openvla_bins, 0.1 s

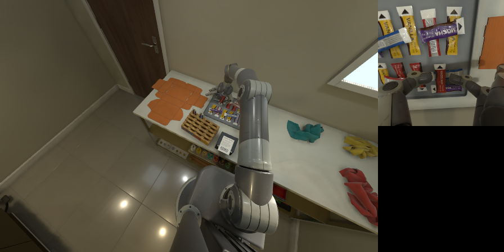R 270 -217 1052, -2 49 87, -83 -50 26, 35, tips 0 -31 158, 30 124 157, 0 28 160, -30 125 157. Base. Camera 1659, 0 -50 -87

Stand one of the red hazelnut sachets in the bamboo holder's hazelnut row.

128 130 131 128 126 125 60 128 128 128 128 128 128 128 128 128 128 128 128 128 128 128
